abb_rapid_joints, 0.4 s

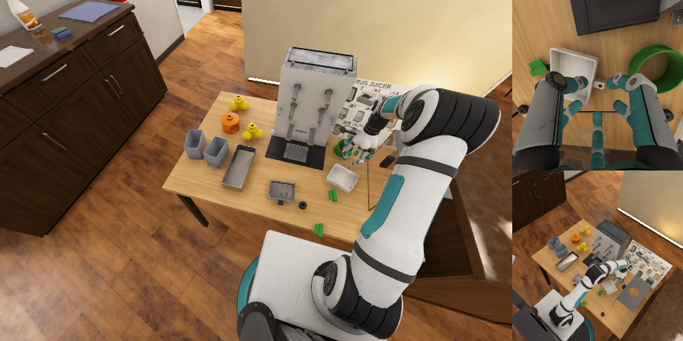R joints 8 44 85 1 60 53, 629 -79 100, -15 4 -99, 45 -88 -11, 56, tips 0 -38 147, 34 -11 147, 21 29 147, -21 28 147, -33 -11 147. Torso joints 604. Base. Head 16 58. Camera 9 205 816, 51 15 -85, 28 -96 0
MoveAbsJ [8.5,44.4,84.9,1.2,59.6,53.3], vmax, fine, tool0;
g_MoveTo 56.2;
Set_thumb [0.0,-37.6,147.2];
Set_index [33.7,-11.0,146.7];
Set_middle [20.9,28.8,146.7];
Set_ring [-20.7,28.4,147.1];
Set_little [-33.3,-10.8,146.8];
Set_torso [603.9];
Set_base [0.0,0.0,0.0];
Set_head [16.0,58.1];

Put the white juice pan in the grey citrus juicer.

MoveAbsJ [9.2,46.2,83.2,1.9,61.5,74.9], vmax, fine, tool0;
g_MoveTo 53.7;
Set_thumb [0.0,-34.6,147.2];
Set_index [32.7,-11.0,146.7];
Set_middle [20.9,27.8,146.7];
Set_ring [-20.7,28.4,146.1];
Set_little [-33.3,-10.8,145.8];
Set_base [0.2,0.2,0.0];
